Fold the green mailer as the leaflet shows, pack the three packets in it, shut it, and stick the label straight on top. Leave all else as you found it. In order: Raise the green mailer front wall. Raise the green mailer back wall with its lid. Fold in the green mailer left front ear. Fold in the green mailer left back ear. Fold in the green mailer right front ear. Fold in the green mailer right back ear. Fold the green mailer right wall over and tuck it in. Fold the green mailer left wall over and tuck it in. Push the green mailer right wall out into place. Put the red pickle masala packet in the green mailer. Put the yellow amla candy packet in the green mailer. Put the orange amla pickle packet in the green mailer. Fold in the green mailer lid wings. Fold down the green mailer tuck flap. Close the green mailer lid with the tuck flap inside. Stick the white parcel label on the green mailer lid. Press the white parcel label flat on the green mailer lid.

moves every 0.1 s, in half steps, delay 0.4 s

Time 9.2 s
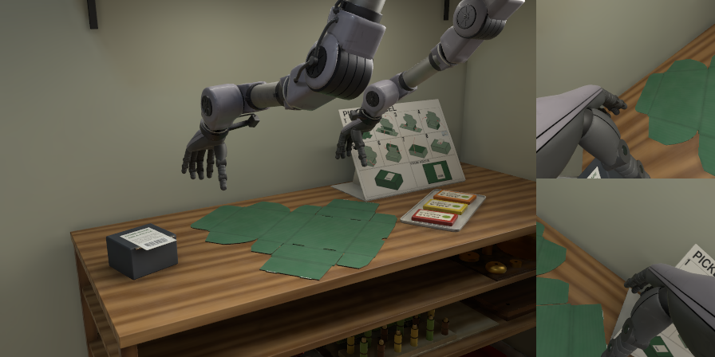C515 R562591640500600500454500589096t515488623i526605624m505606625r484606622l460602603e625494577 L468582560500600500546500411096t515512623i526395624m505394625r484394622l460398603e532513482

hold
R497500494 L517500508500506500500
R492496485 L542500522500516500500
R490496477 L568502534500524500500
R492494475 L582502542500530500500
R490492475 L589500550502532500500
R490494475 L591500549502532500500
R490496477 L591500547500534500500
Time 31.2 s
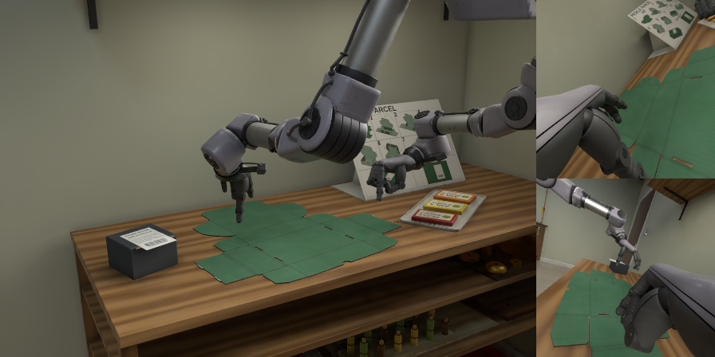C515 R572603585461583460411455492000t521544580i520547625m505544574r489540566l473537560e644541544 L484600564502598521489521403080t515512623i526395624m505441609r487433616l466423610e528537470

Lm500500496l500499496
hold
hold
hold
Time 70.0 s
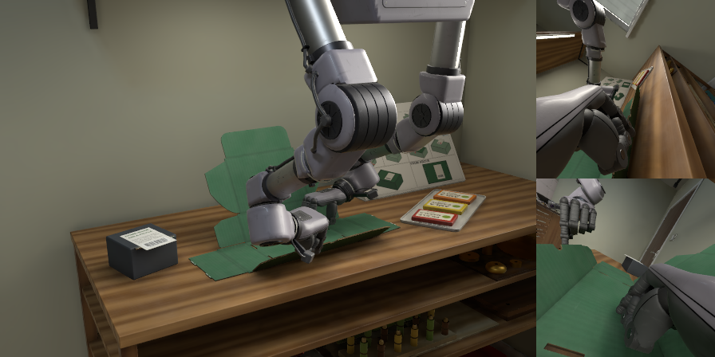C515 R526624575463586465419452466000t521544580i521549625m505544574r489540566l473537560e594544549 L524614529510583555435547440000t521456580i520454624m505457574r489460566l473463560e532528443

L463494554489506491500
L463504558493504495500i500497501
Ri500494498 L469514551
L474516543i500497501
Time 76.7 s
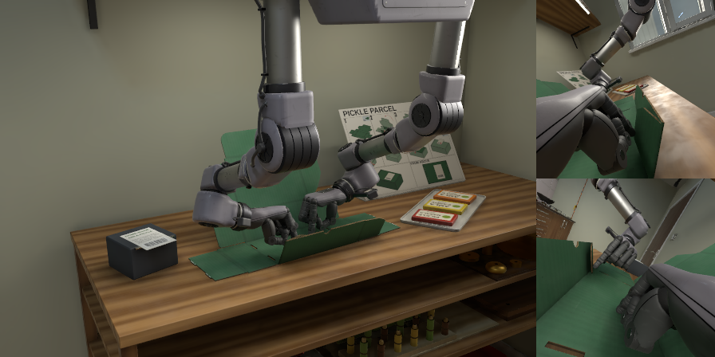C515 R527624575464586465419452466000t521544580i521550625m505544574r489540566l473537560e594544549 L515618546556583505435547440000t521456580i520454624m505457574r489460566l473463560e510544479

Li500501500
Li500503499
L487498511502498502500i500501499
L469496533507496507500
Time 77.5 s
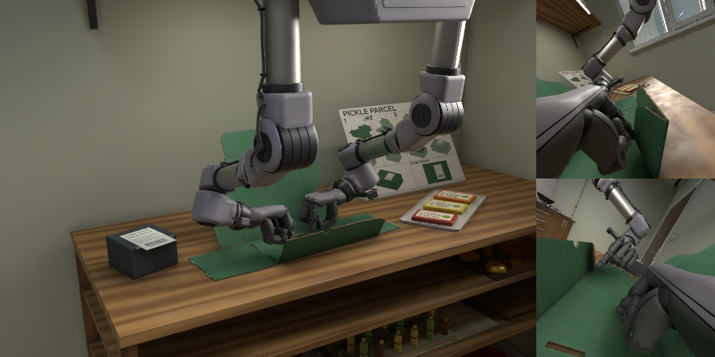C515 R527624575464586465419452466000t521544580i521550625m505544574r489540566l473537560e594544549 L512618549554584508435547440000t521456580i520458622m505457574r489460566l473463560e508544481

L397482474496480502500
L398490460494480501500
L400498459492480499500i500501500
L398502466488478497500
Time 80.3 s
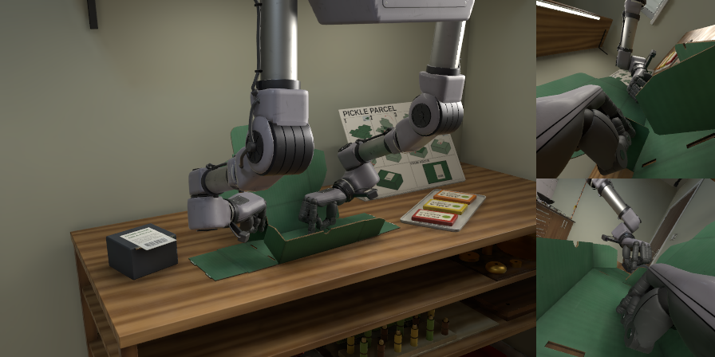C515 R527624575464586465419452466000t521544580i521550625m505544574r489540566l473537560e594544549 L495614564517578561441557443000t521456580i520454624m505457574r489460566l473463560e507543469

hold
hold
hold
hold
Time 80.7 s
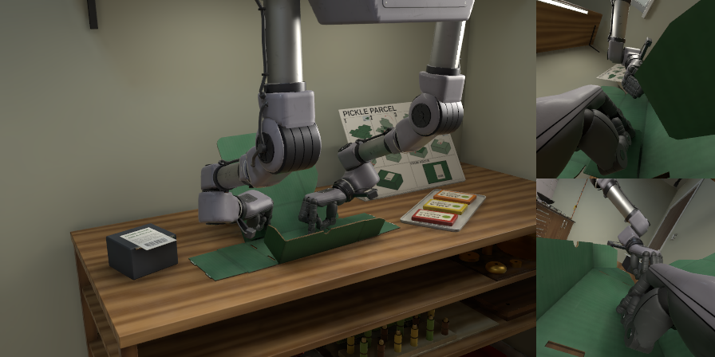C515 R527624575464586465419452466000t521544580i521550626m505544574r489540566l473537560e594544549 L497617573513580558437552442000t521456580i520453624m505457574r489460566l473463560e510544478

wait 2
L510500475496506498500
L522500456493512495500i500498501
L532500457491516493500
L538502472491520491500
L546506494491524491500i500501500
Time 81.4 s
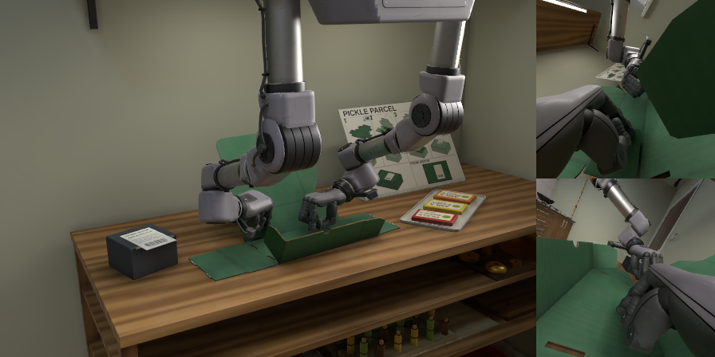C515 R527624575464586465419452466000t521544580i521550625m505544574r489540566l473537560e594544549 L497617572513581558437552442000t521456580i520453624m505457574r489460566l473463560e511544477

L547508508491524491500
L535510513493520493500
L523512508495514494500
L510518503
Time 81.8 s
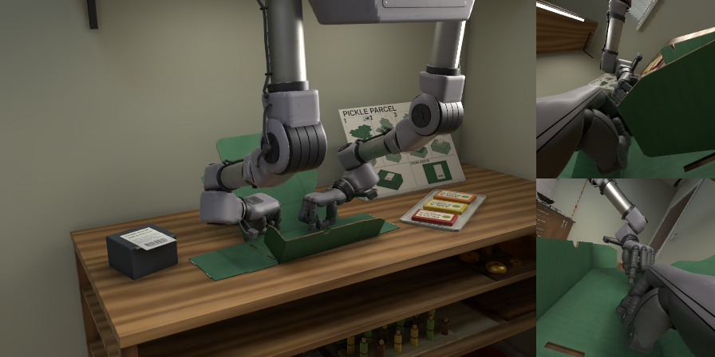C515 R527624575464586465419452466000t521544580i521550625m505544574r489540566l473537560e594544549 L505618564525583550432552448000t521456580i521451625m505457574r489460566l473463560e513544477

L504522500
L500522498
R495514494 L496520498
R497496494 L496516498
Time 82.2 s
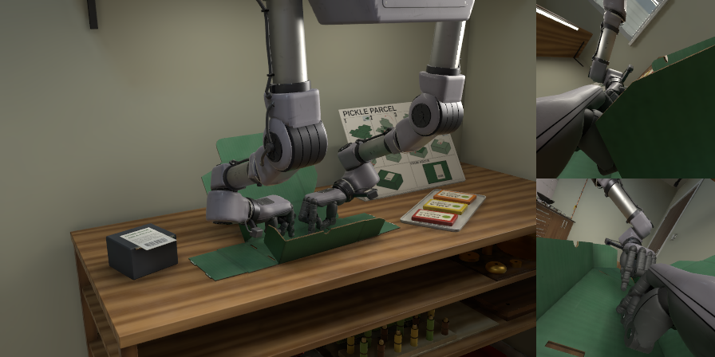C515 R527624575464586465419452466000t521544580i521550625m505544574r489540566l473537560e594544549 L513620567535583543429553454000t521456580i520454624m505457574r489460566l473463560e513544485

R500474498
R513454505504502500500
R532444515508506501500i500499500
R552438521510508501500i500498499 Li500503499
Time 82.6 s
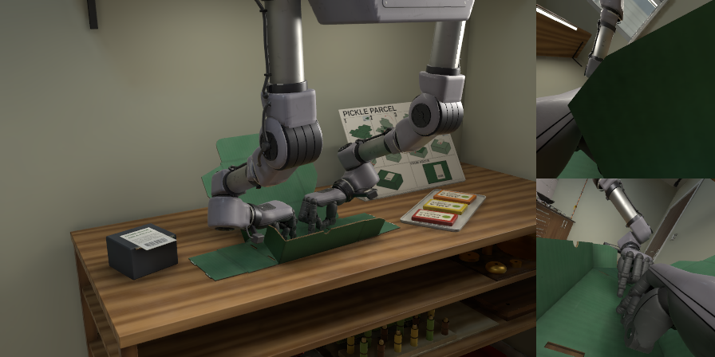C515 R526624575464587465419453466000t521544580i521549625m505544574r489540566l473537560e594544548 L513623566536583543429554455000t521456580i521451625m505457574r489460566l473463560e511544486

R563432528514510503500 Li500504499
R571430529514510503500
R573434523514510503500 Li500505498
R580446500515510505500 Li500506498
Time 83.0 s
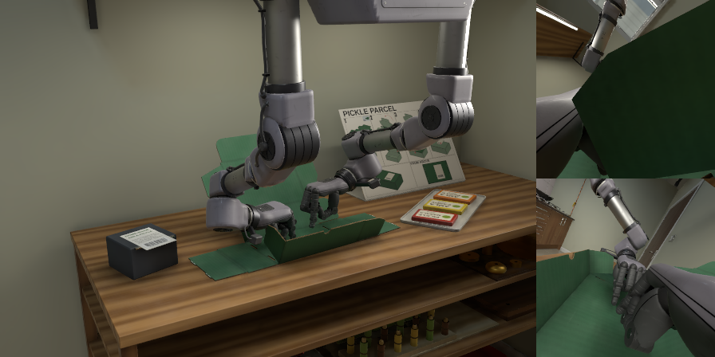C515 R530614577463588470418454467000t521544580i521549625m505544574r489540566l473537560e604544540 L513623566536583543429554455000t521456580i521450625m505457574r489460566l473463560e511545487

R588466471513508507500
R590484451513504509500 Li500505498
R589494441511504509500 Li499507497
R586500437511504509500
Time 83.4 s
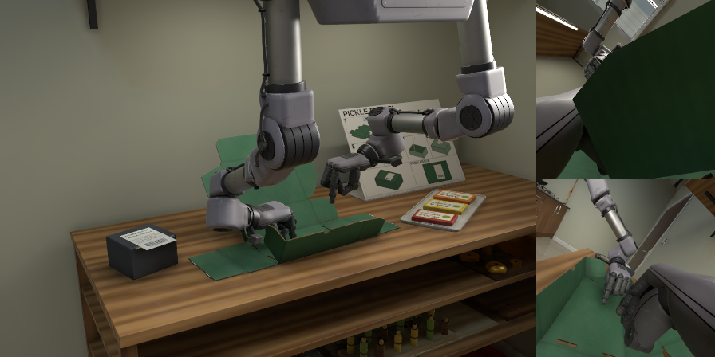C515 R545599583460590483416456468000t521544580i520547624m505544574r489540566l473537560e626540535 L513623566536583543429554455000t521456580i521449626m505457574r489460566l473463560e511544487

R581500440511504507500 L500514498498500504500i500504498
R562500452507502505500
R543500466504500504500
R522500482
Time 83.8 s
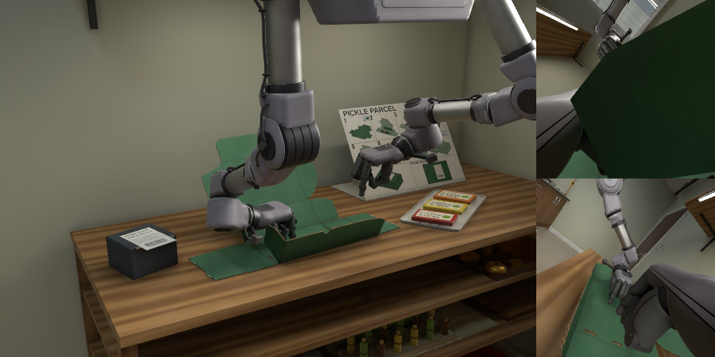C515 R564596573454589493417454467000t521544580i520547624m505544574r489540566l473537560e651525529 L513623567536583543429554455000t521456580i520452625m505457574r489460566l473463560e511544487

R509500493
R500500500500500502500
hold
hold
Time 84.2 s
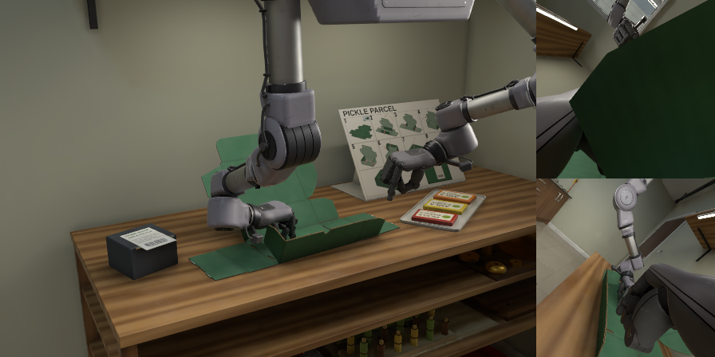C515 R576596564451587498418454466000t521544580i520547624m505544574r489540566l473537560e662516529 L513623567536583543429554455000t521456580i520452625m505457574r489460566l473463560e511544487

R492532501
R482564502500502498500
R476578502
R481576508
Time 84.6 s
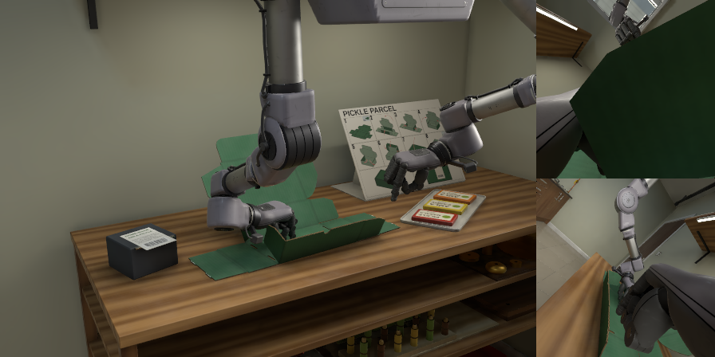C515 R576596564450587498419453466000t521544580i520547624m505544574r489540566l473537560e662515529 L513623567536583543429554455000t521456580i520452625m505457574r489460566l473463560e511544487

R480552524
R478522538
R477500548
R473490553496498498500i500504502 Li500503499
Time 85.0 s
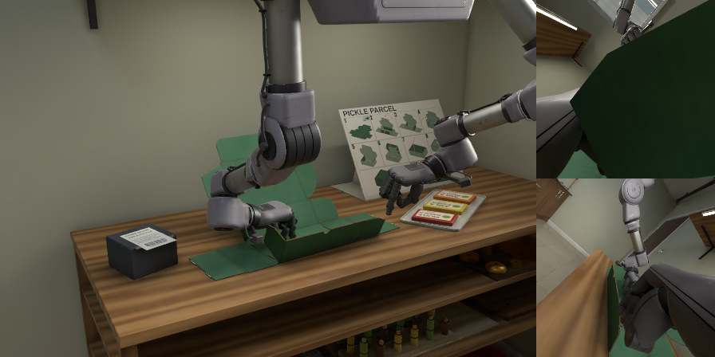C515 R573609564451587499418453467000t521545580i520547624m505544574r489540566l473537560e648527527 L513623567535583543429554455000t521456580i520452625m505457574r489460566l473463560e511544487

R463492550487492495500
R450496543479488492500i500502501
R441502532475486488500i500499500 Li500503499
R437506518473484489500i500497499 Li500503499
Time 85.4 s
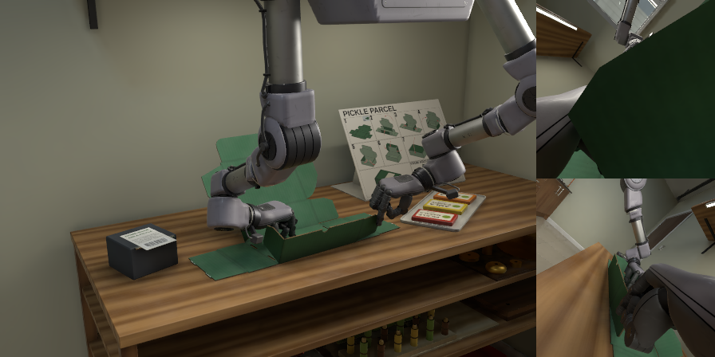C515 R568614573451587498418453467000t521545580i520548624m505544574r489540566l473537560e642532533 L513623567535583543429554455000t521456580i520452625m505457574r489460566l473463560e511544487

R436508506473484491500i500496499 L502514498
R437510496475486490500i500497499
R444510479477488490500
R452510462481488492500
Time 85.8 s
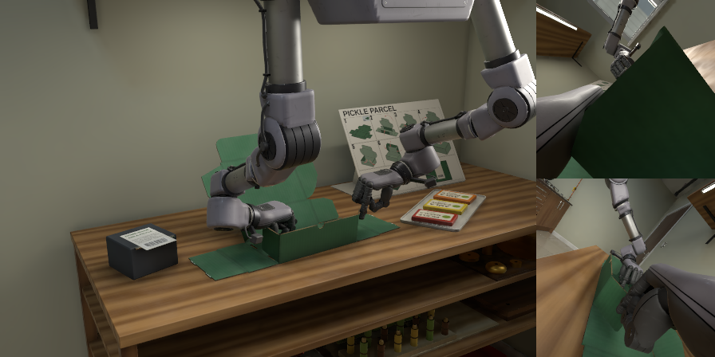C515 R557613580458588480418453467000t521545580i521549625m505544574r489540566l473537560e626540542 L513623567535583543429554455000t521456580i521451625m505457574r489460566l473463560e511544487

R463512451483490492500i500501500 Li500503499
R473514446485492493500i500502501
R487514445
R497512450498498498500
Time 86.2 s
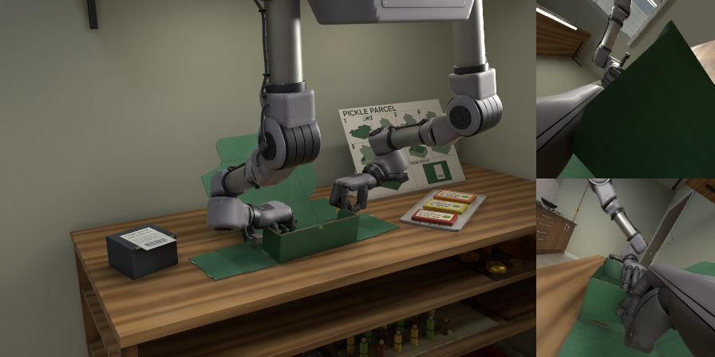C515 R545615576467586460418453467000t521544580i520545624m505544574r489540566l473537560e609544546 L513623567535583543429554455000t521456580i521451625m505457574r489460566l473463560e511544487

R503508468i500502501 Li500503499
Ri500502501
hold
hold
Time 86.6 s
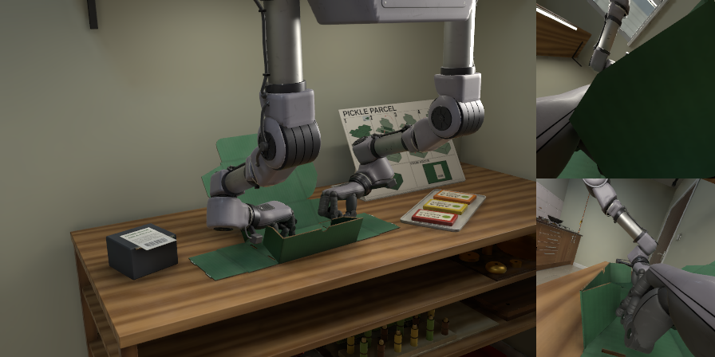C515 R540618565472583452418453467000t521544580i520545624m505544574r489540566l473537560e603544541 L513623567535583543429554455000t521456580i521451625m505457574r489460566l473463560e511544487

Ri500501500
hold
Ri500502501
Ri500503501
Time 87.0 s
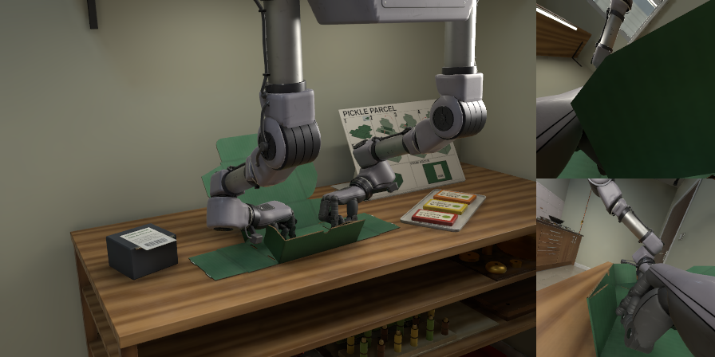C515 R540619562472583452418453466000t521544580i520547624m505544574r489540566l473537560e603544540 L513623567535583543429554455000t521456580i521451625m505457574r489460566l473463560e511544487

hold
hold
Ri500503501
Li500502499
R502500498
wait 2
Li500501499
hold
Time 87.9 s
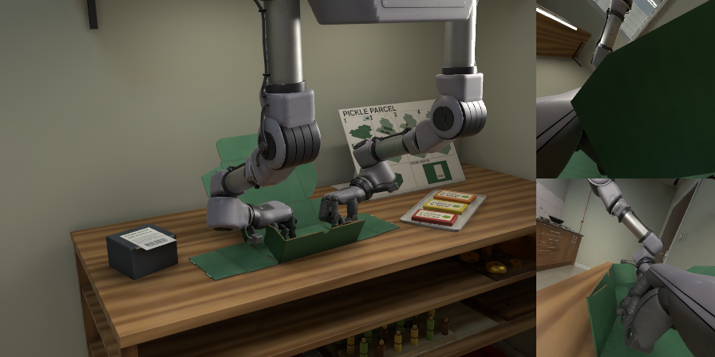C515 R540619562472583452418453466000t521544580i520547625m505544574r489540566l473537560e603544540 L513623567535583543429554455000t521456580i521451625m505457574r489460566l473463560e511544487

hold
R488498525506504503500i500501500 Li500501499
R479492554513508505500 Li500500499
R483474576517512506500
R500462580517516506500i500502501
R532466581510518501500i500502501
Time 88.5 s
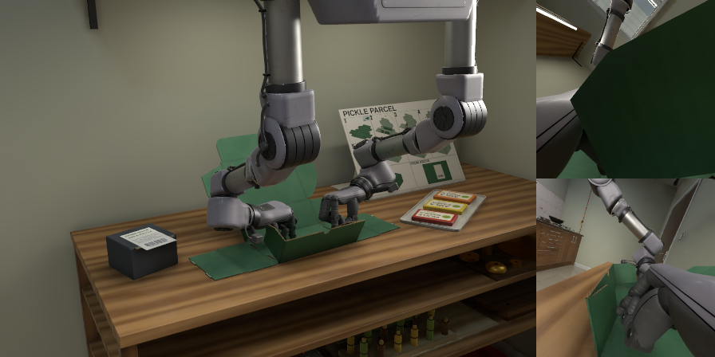C515 R540619563472583452418453467000t521544580i520548625m505544574r489540566l473537560e603544540 L513623567535583543429554455000t521456580i521451625m505457574r489460566l473463560e511544487

R559480575502518496500
R577490573497518494500i500499500 Li500500499
R583496568495520494500i500499500
R575502571495520492500
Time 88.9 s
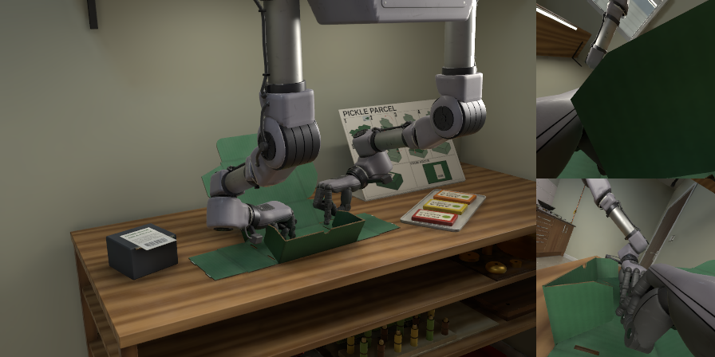C515 R537613579464587465417453469000t521544580i520547624m505544574r489540566l473537560e609544546 L513623567535583543429554455000t521456580i521451625m505457574r489460566l473463560e511544487

R560508577493522491500
R514516583489526489500 Li500499500
R476528587487530489500
R445534580487532489500
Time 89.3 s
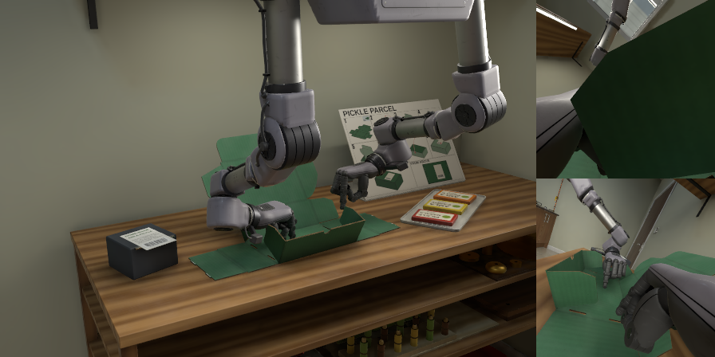C515 R553611595464588468411457483000t521544580i520547624m505544574r489540566l473537560e624540556 L513623567535583543429554455000t521456580i521451625m505457574r489460566l473463560e511544487

R438532564487528489500 Li500499500
R432524525493516495500
R435514488500502500500 Li500499500
R474494462505488510500
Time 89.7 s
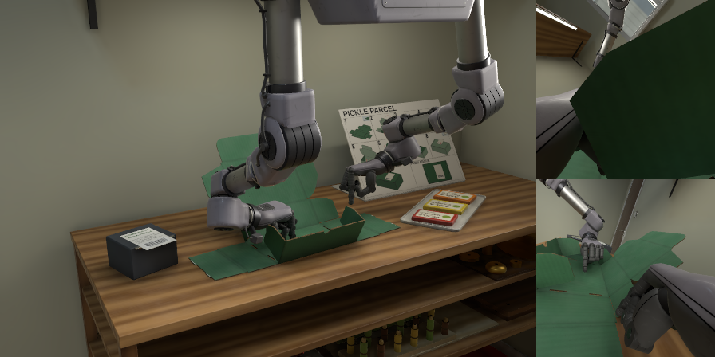C515 R554615614464588468407463505000t521544580i520546624m505544574r489540566l473537560e616540569 L513623567535583543429553455000t521456580i521450625m505457574r489460566l473463560e511544487

R514474458508480519500
R535468450514482521500
R531472443518488522500
R518480436524498522500
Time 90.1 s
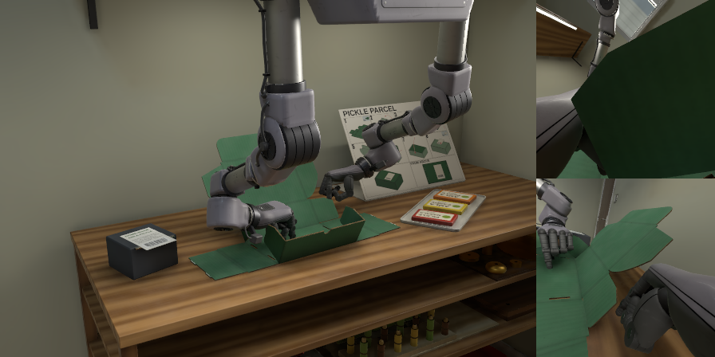C515 R540619617463587467407465514000t521544580i520546624m505544574r489540566l473537560e606541570 L513623567535583543429553455000t521456580i521449626m505457574r489460566l473463560e511544487

R510482435528504519500i500501501
R498490440532504515500
R485496449535504513500i500502501
R477498454535504511500i500499500
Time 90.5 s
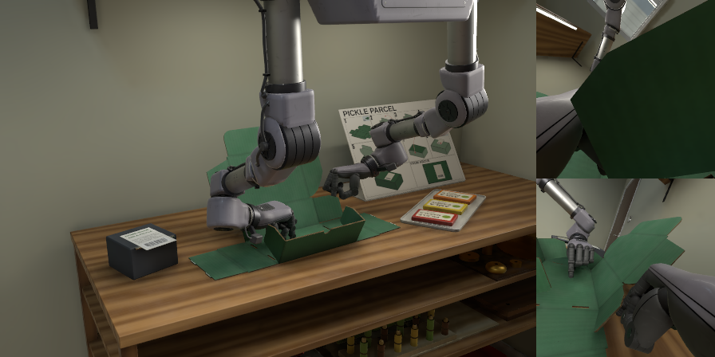C515 R545613607453584473413451499000t521544580i520546624m505544574r489540566l473537560e619541559 L513623567535583543429554455000t521456580i521450625m505457574r489460566l473463560e511544487

R474500456533500509500i500499500
R460506464529494507500i500501500
R447514471525490506500
R438518484517492506500i500503501
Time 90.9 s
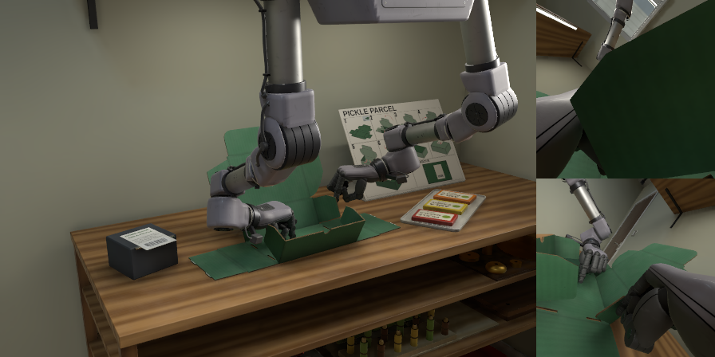C515 R543611595443582495419443488000t521544580i520547625m505544574r489540566l473537560e624541543 L513623567535583543429554455000t521456580i521450625m505457574r489460566l473463560e511544487

R439522496510494503500
R446524507510496495500
R457520512507498487500i500504501
R475512510
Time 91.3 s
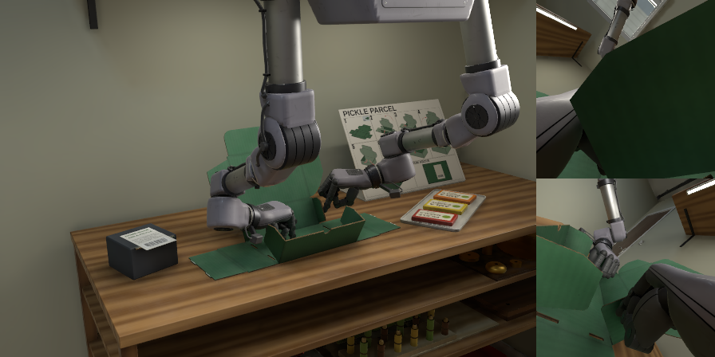C515 R534612589439578509423443473000t521544580i520545624m505544574r489540566l473537560e615543538 L513623567535583543429553455000t521456580i521450625m505457574r489460566l473463560e511544487

R494504503502500496500 Li500500499
Ri500505502
hold
hold
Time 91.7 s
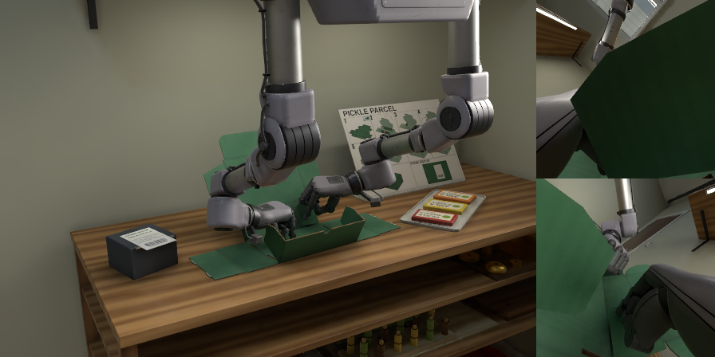C515 R522617590441580513421447468000t521544580i520546624m505544574r489540566l473537560e604544539 L513623567535583543429553455000t521456580i521449626m505457574r489460566l473463560e511544487

Ri500502501
Ri500501500 Li500501499
Ri500499500
Ri500501500
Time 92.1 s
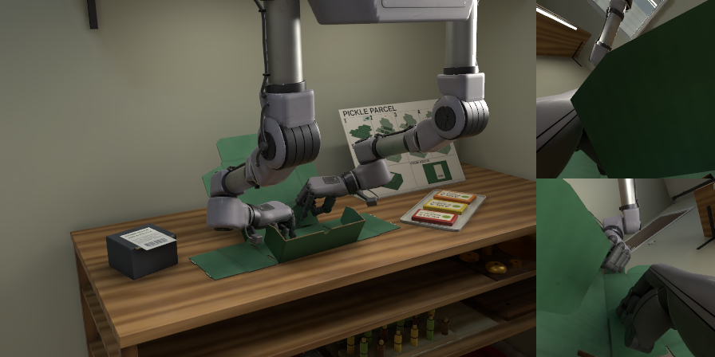C515 R523617590442580513421448467000t521544580i521549625m505544574r489540566l473537560e604544539 L513623567535583543429554455000t521456580i521450625m505457574r489460566l473463560e511544487

Ri500499500
R504500496i500498500
R518500478496496498500
R536498458491490495500
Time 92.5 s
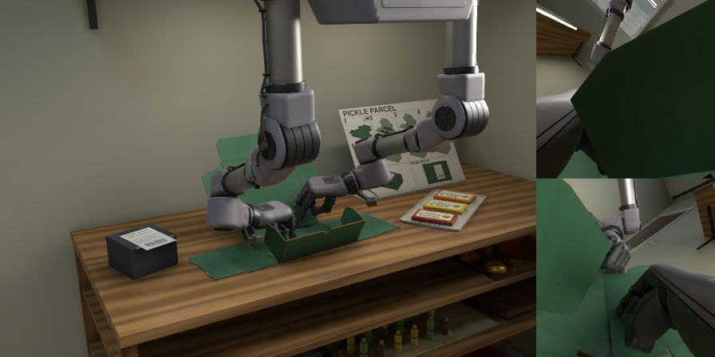C515 R523617590442580513421448467000t521544580i521550625m505544574r489540566l473537560e604544539 L513623567535583543429554455000t521456580i521450625m505457574r489460566l473463560e511544487

R548486453489486491500i500499500
R554470461487482487500
R563452484488482481500
R569438505490480477500
R567434526494482475500
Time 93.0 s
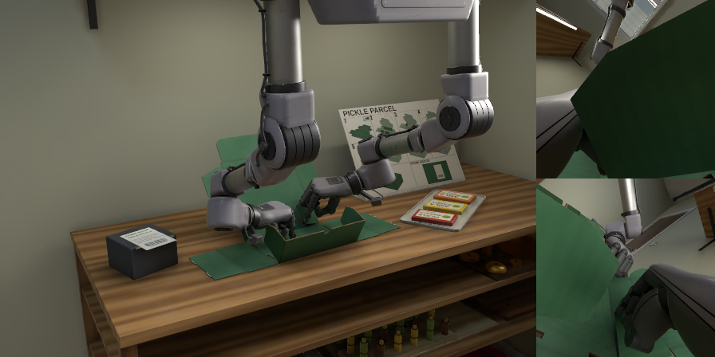C515 R528616584444582507421449466000t521544580i520548625m505544574r489540566l473537560e609543534 L513623567535583543429554455000t521456580i521450625m505457574r489460566l473463560e511544487

R568436540497484470500
R575454547501486470500
R579474549501488472500
R583490548503492474500
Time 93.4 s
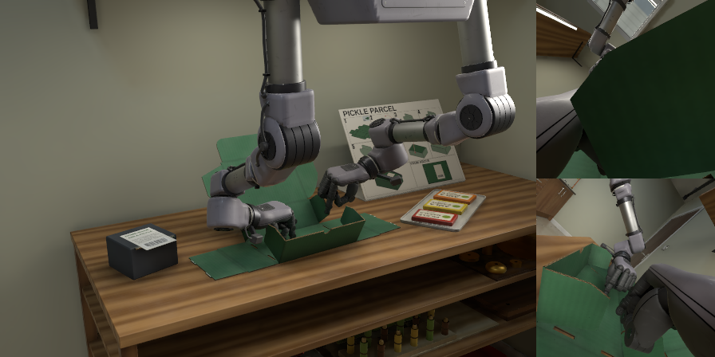C515 R542606582456590494420458458000t521544580i520547625m505544574r489540566l473537560e619541534 L513623567535583543429554455000t521456580i521450625m505457574r489460566l473463560e511544487

R581502544506494475500
R570506537504496480500
R549506527503496486500
R528504515
